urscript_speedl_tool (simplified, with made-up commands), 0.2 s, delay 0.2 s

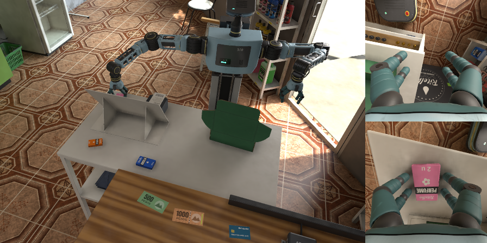R -396 1158 1460, 0 100 1, 99 0 -10, 63, tips 18 -39 131, 19 39 131, -19 39 131, -19 -40 131. L 634 1004 1267, 0 100 0, 99 0 -10, 72, tips 19 44 131, 19 -44 131, -19 -44 131, -19 44 131. Base. Camera 2022, 1 68 73, 100 -2 0

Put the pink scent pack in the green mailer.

right: speedl(in_tool([0.000, 0.000, 0.000, 0.00, 0.00, 0.00]), a=5)
right: rq_move(149)
right: set_thumb([0.000, 0.023, 0.000])
right: set_index([0.000, -0.020, 0.000])
right: set_middle([0.000, -0.020, 0.000])
right: set_ring([0.000, 0.020, 0.000])
left: speedl(in_tool([0.000, 0.000, 0.000, 0.00, 0.00, 0.00]), a=5)
left: rq_move(90)
left: set_thumb([0.000, 0.000, 0.000])
left: set_index([0.000, 0.000, 0.000])
left: set_middle([0.000, 0.000, 0.000])
left: set_ring([0.000, 0.000, 0.000])
set_base([0.000, 0.000, 0.00])
